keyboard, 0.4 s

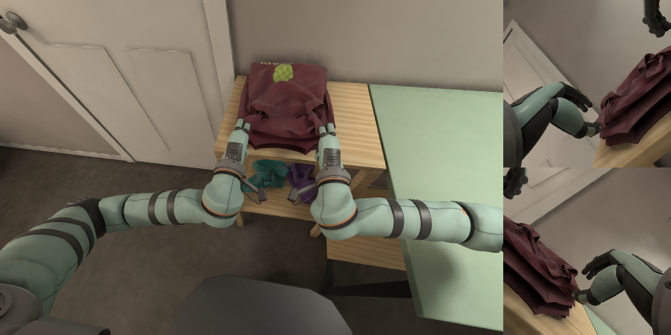R 157 393 323, 11 59 80, 8 -81 59, 32, tips 13 17 105, 18 62 105, 3 62 106. L -28 394 343, 13 59 80, -9 81 -59, 31, tips 13 -18 104, 18 -61 105, 4 -61 105. Base. Camera 477, -3 85 53, 100 3 0

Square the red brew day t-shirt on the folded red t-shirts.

R> f4 w3 i2 e1 x1 L> f4 w2 i2 q1
